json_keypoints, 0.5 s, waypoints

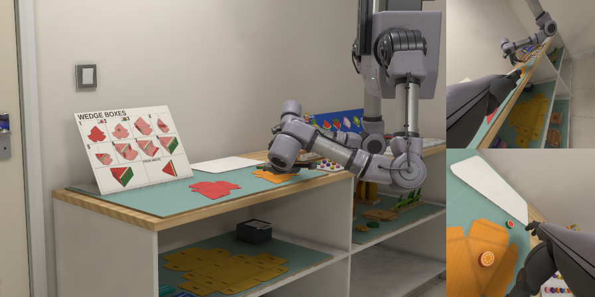R 316 -410 869, -23 -11 -97, 44 -90 0, 96, tips 15 -37 107, 29 132 105, 5 133 106, -19 132 102, -44 122 85. L 354 168 875, 0 -34 -94, 0 94 -34, 28, tips 56 -104 74, 30 -140 101, 5 -153 102, -20 -144 98, -44 -120 88. Base. Camera 474 1899 1297, 4 -99 -17, -100 -4 0
{"right": {"points": [343.8, -396.6, 984.8, 290.5, -357.7, 869.0, 341.3, -462.0, 868.7], "thumb": [15.3, -37.3, 107.4], "index": [29.0, 132.4, 104.8], "middle": [5.0, 132.8, 105.8], "ring": [-18.9, 132.1, 102.0], "little": [-44.3, 122.3, 85.1]}, "left": {"points": [354.2, 208.9, 987.7, 354.4, 190.6, 866.7, 354.4, 145.5, 883.0], "thumb": [55.8, -103.7, 74.4], "index": [29.9, -140.1, 101.0], "middle": [5.0, -153.2, 102.1], "ring": [-20.1, -144.3, 97.7], "little": [-43.8, -120.1, 88.1]}, "base": [0.0, 0.0, 0.000]}

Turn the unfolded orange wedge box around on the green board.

{"right": {"points": [344.1, -396.8, 962.2, 290.8, -357.9, 846.4, 341.6, -462.2, 846.1], "thumb": [15.4, -30.2, 112.5], "index": [28.4, 123.6, 112.2], "middle": [5.0, 123.4, 113.6], "ring": [-18.3, 123.1, 110.2], "little": [-43.1, 117.2, 90.8]}, "left": {"points": [353.9, 208.9, 987.6, 354.2, 190.7, 866.6, 354.1, 145.5, 883.0], "thumb": [55.7, -103.7, 74.3], "index": [30.0, -142.7, 97.4], "middle": [5.0, -153.3, 102.1], "ring": [-19.8, -144.1, 97.6], "little": [-44.6, -122.0, 85.3]}, "base": [0.0, -0.1, 0.000]}
